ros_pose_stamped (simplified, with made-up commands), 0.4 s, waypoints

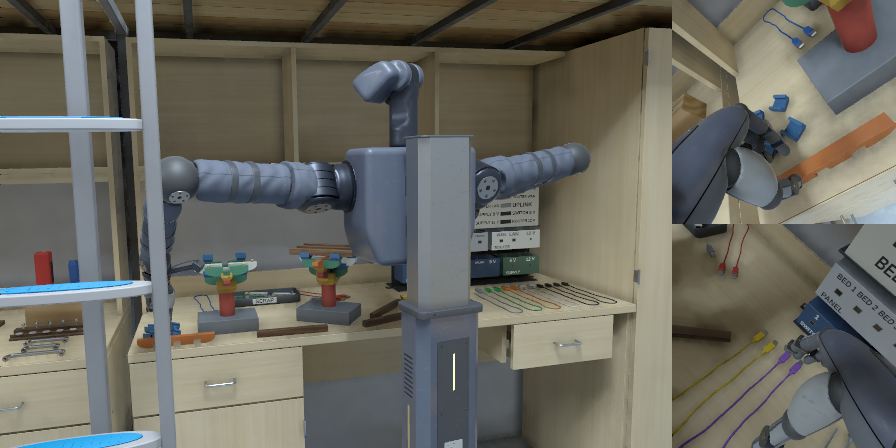R 383 -325 157, -18 20 -96, 96 26 -12, 96, tips 15 -12 123, 21 106 124, 4 106 125, -13 107 122, -28 104 102. L 334 557 57, 0 0 -100, -99 12 0, 13, tips 15 -27 124, 15 -66 125, 6 -43 74, -10 -40 66, -21 -39 59. Base. Camera -1149 638 478, 93 -35 -11, -36 -93 -2
right_pose: {position: {x: 0.3832, y: -0.3254, z: 0.1565}, orientation: {x: -0.607, y: -0.783, z: -0.026, w: 0.135}}
right_gripper: {position: 0.0960}
right_thumb: {thumb_x: 0.0149, thumb_y: -0.0121, thumb_z: 0.1231}
right_index: {index_x: 0.0211, index_y: 0.1057, index_z: 0.1242}
right_middle: {middle_x: 0.0039, middle_y: 0.1063, middle_z: 0.1253}
right_ring: {ring_x: -0.0126, ring_y: 0.1067, ring_z: 0.1216}
right_little: {little_x: -0.0282, little_y: 0.1044, little_z: 0.1022}
left_pose: {position: {x: 0.3338, y: 0.5570, z: 0.0569}, orientation: {x: 0.665, y: -0.747, z: 0.002, w: 0.000}}
left_gripper: {position: 0.0128}
left_thumb: {thumb_x: 0.0152, thumb_y: -0.0271, thumb_z: 0.1244}
left_index: {index_x: 0.0155, index_y: -0.0663, index_z: 0.1251}
left_middle: {middle_x: 0.0063, middle_y: -0.0435, middle_z: 0.0743}
left_ring: {ring_x: -0.0098, ring_y: -0.0402, ring_z: 0.0658}
left_little: {little_x: -0.0209, little_y: -0.0394, little_z: 0.0594}
base: {forward: 0.0000, left: 0.0000, turn_left: 0.000}

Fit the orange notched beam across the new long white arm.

right_pose: {position: {x: 0.3831, y: -0.3256, z: 0.1565}, orientation: {x: -0.607, y: -0.783, z: -0.026, w: 0.135}}
right_thumb: {thumb_x: 0.0149, thumb_y: -0.0120, thumb_z: 0.1231}
left_pose: {position: {x: 0.3336, y: 0.5568, z: 0.0445}, orientation: {x: 0.665, y: -0.747, z: 0.001, w: -0.001}}
left_gripper: {position: 0.0129}
left_thumb: {thumb_x: 0.0153, thumb_y: -0.0269, thumb_z: 0.1239}
left_index: {index_x: 0.0153, index_y: -0.0664, index_z: 0.1252}
left_middle: {middle_x: 0.0062, middle_y: -0.0431, middle_z: 0.0739}
left_ring: {ring_x: -0.0098, ring_y: -0.0403, ring_z: 0.0658}
left_little: {little_x: -0.0207, little_y: -0.0394, little_z: 0.0592}
